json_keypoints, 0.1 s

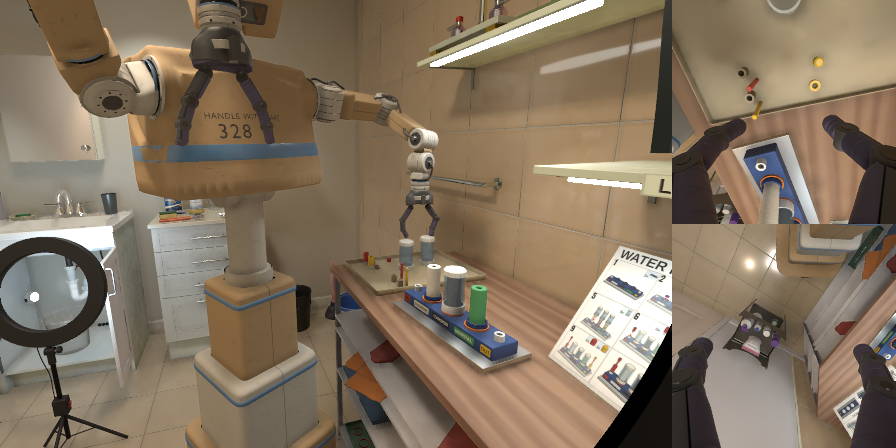R 293 -186 1301, 0 0 -100, 0 100 0, 126, tips 0 -74 146, 0 74 147. L 175 556 983, 0 0 -100, 62 79 0, 70, tips 0 44 145, 0 -43 146. Base. Camera 815 -481 1286, -69 69 -22, 71 70 -2
{"right": {"points": [293.2, -186.3, 1420.7, 292.9, -259.2, 1300.7, 293.0, -113.1, 1300.8], "thumb": [0.0, -74.4, 146.1], "index": [0.0, 73.7, 146.7]}, "left": {"points": [175.1, 556.2, 1103.5, 203.2, 591.7, 983.6, 147.6, 520.6, 983.4], "thumb": [0.0, 43.7, 145.5], "index": [0.0, -43.1, 146.5]}, "base": [0.0, 0.0, 0.000]}

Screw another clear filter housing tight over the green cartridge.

{"right": {"points": [293.3, -186.3, 1420.8, 293.0, -259.2, 1300.7, 293.2, -113.1, 1300.8], "index": [0.0, 73.6, 146.8]}, "left": {"points": [132.1, 594.1, 1094.8, 155.6, 632.7, 974.8, 108.9, 555.1, 974.8], "thumb": [0.0, 44.0, 145.5], "index": [0.0, -43.5, 146.5]}, "base": [0.1, 0.1, 0.000]}
